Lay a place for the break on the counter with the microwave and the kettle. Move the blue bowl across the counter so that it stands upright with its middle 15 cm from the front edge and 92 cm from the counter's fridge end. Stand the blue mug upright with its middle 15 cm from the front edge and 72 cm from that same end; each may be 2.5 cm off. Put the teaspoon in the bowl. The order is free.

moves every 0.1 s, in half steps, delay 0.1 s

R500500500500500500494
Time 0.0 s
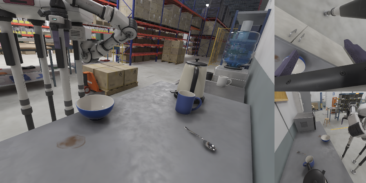C522 R411518421500600500487500599110e487490457

R510510492497496499500
R523524482495492498481
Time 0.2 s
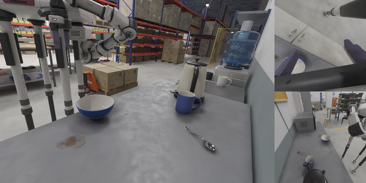C522 R411519421500600500487500599110e487490457

R541540469492486497500
R554552457490480495483
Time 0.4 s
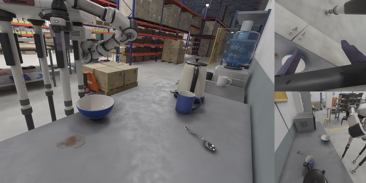C522 R414522419501600498484502599091e488491458

R562560450487476494500
R566564448485476495488
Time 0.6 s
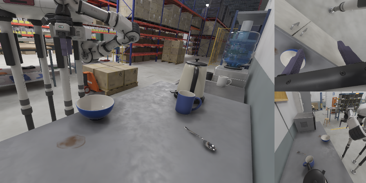C522 R420528414503600494476507597080e491493461

R568564448485476495500
R566564450485476495488
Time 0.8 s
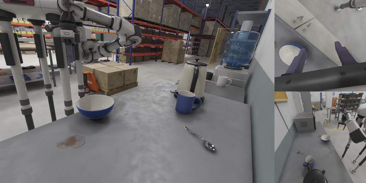C522 R427535408506599489467512594068e494497464

R566564448485476495500
R566564448487476494489e519532516
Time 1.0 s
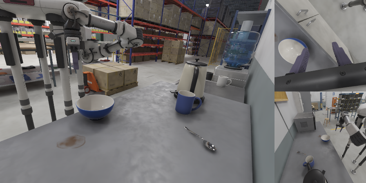C522 R434541403509599485460517590056e497500467

R566562450487476494500
R563558452487478494495
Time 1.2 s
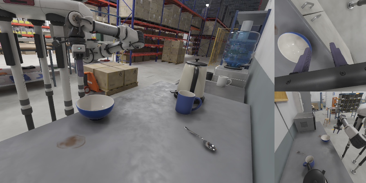C522 R441548398512598482452522585045e499503469

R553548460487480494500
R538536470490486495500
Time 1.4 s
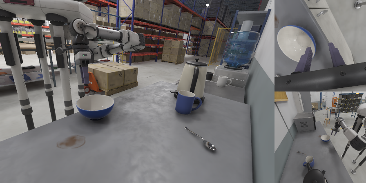C522 R448555392516596478445528579040e500507470

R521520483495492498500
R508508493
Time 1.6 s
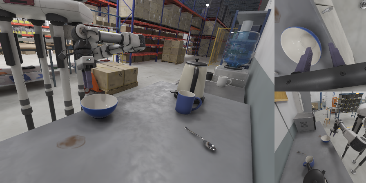C522 R451558390518596476443530577040e501507470

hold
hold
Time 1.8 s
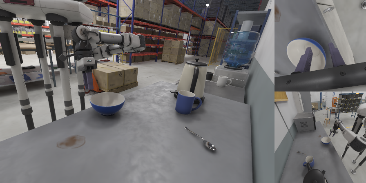C522 R451558390518595476443530576040e501508470

R522502517
R543506533
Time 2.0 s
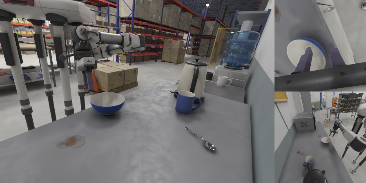C522 R451558390518595476443530576040e501508470

R553520537
R550536528500500500460
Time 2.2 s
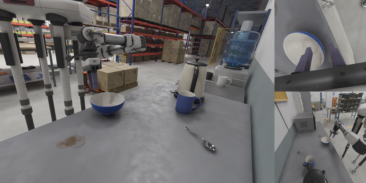C522 R457559394518595476443530576040e502509476

R535546512
R518544497
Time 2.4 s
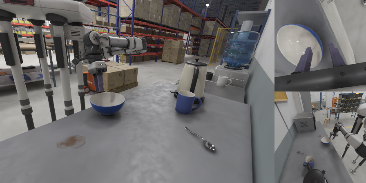C522 R462563396518595476443530576040e504512482

R506526493
hold
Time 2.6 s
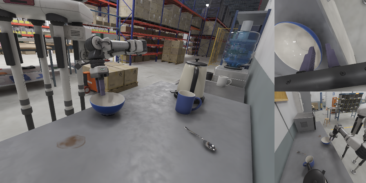C522 R463568396518595476443530576012e505515483

R500500500
hold
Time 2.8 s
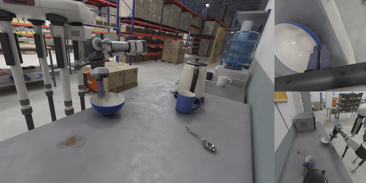C522 R463568396518595476443530576004e505515483

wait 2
R500484500e500500500
R500466500
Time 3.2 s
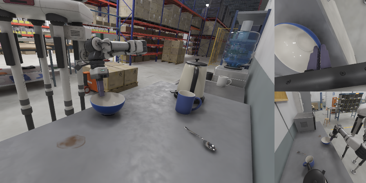C522 R463568396518595476443530576004e505515483

R500460500
R498464501
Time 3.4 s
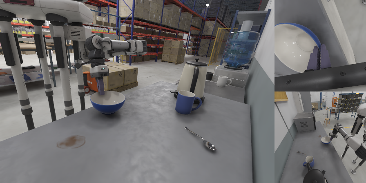C522 R463565396517596477442529576004e505514483

R498478501
hold
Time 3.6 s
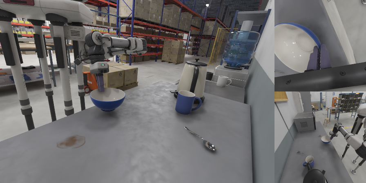C522 R463561396517596477442529576004e505512483

hold
R494498472497506499500
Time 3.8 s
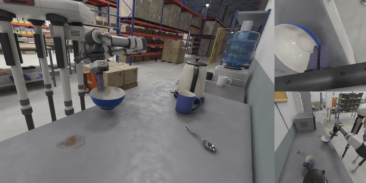C522 R463561396517596477442529576004e504512483

R484498442497514499500
R472498412497522497500
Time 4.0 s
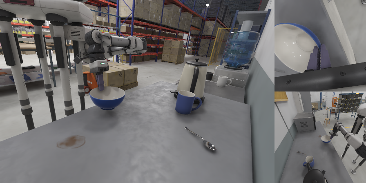C522 R463561394517596476444529577004e504512481

R466498397497526497500
R463498390497528499500
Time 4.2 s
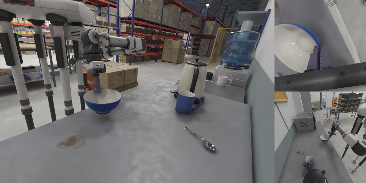C522 R460561385515596475450530581004e503512473

R464498387497528499500
R464498387497528499500e461514406
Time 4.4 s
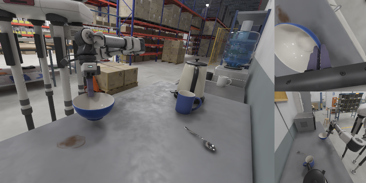C522 R455561371512596473460529587004e498513458

R464498387497528499500e459520411
R463498390497530499500
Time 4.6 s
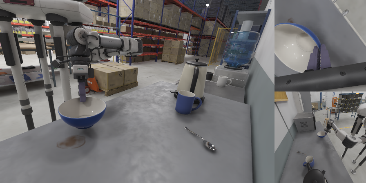C522 R452561362510596472467530590004e496514453

R465500394497528499500
R472514412497522499500
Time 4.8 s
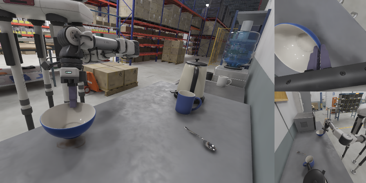C522 R449561350507596472477529593004e491516444

R480532439497514499500
R492536469497508499500
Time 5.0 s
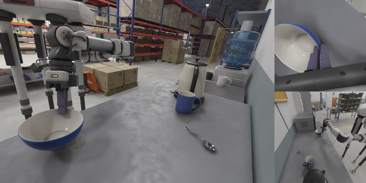C522 R445563339504596471486529595004e484519434

R498526490
R501512502
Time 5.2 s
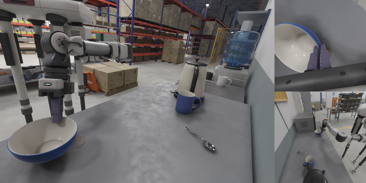C522 R444567337504596471488529595004e483520433

hold
R500500500
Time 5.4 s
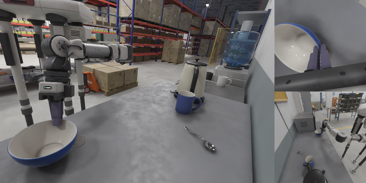C522 R444568337504595470489530595004e484520433

hold
R500502500501500502522
hold
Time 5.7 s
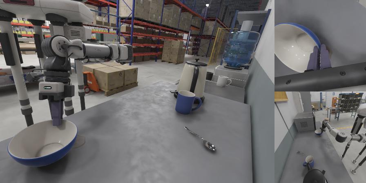C522 R444568337504595470489530595004e484520433

hold
R500502500500500500500
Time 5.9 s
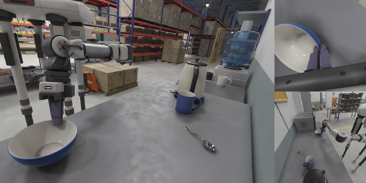C522 R444568337504595470488530595005e484521433

hold
hold
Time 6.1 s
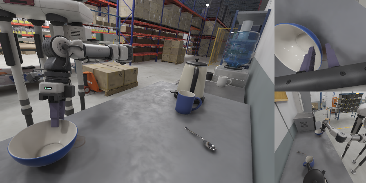C522 R444569337504595470488530595026e484521433

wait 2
R502474510
R508450520500498500508
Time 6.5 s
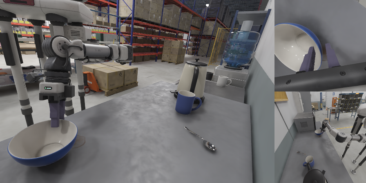C522 R444568337504595470488530595026e484521433

R542448535504496499500
R576466546509492494516
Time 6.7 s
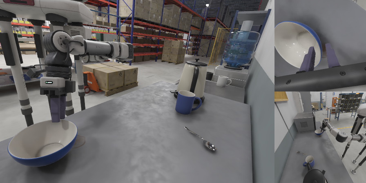C522 R445563339504595470488530595026e485518435

R600482551510490494500
R606490551510490494513
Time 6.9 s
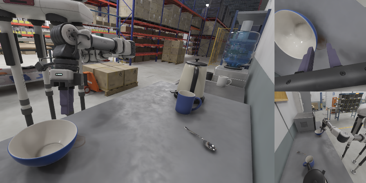C522 R452559343506596473486528595037e488515440

R608492552510490494500
R608492550510490494507
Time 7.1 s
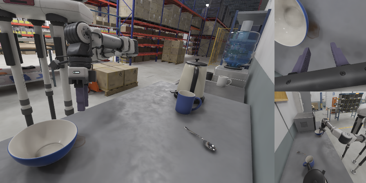C522 R463558349509597477483525595050e491514445

R608494550512490493500
R608494550512490493509
